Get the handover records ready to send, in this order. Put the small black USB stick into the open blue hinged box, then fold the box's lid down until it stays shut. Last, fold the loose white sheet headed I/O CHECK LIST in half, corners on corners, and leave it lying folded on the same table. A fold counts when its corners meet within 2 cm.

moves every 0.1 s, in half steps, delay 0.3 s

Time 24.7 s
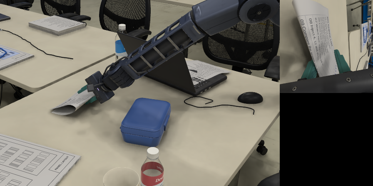C528 R447670557431562538446421530040e585560507

hold
R501506503495500491540
R499504502491500485540
R498498505488502479540e487458665
R492492499486500474540e490478667
R488490503483500466531e490502667
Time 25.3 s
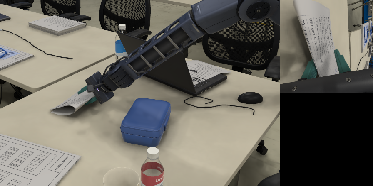C528 R447671557432563537444423530040e584559508

R489500504477498459500e487534659
R487500505475498458500e486560638
R497504503473500457500
R512508497473500457500
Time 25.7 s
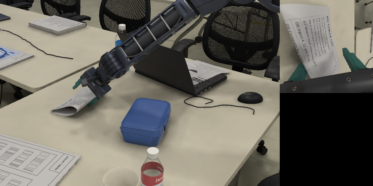C528 R445669558443575533434434536085e583554535

R536514483477500459500
R560512470479498464500
R570492448487498476463
R564462421493500490500
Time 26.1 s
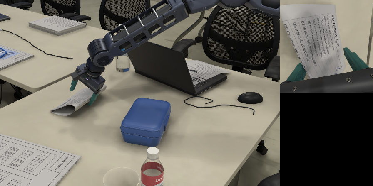C528 R445670557464591521421458544085e581564555

R547448420
R527458444
R513482477502500501500
hold
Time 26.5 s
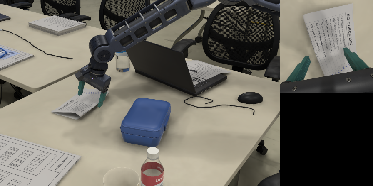C528 R455668548475596513416471546085e582561558

R501500498
hold
hold
hold
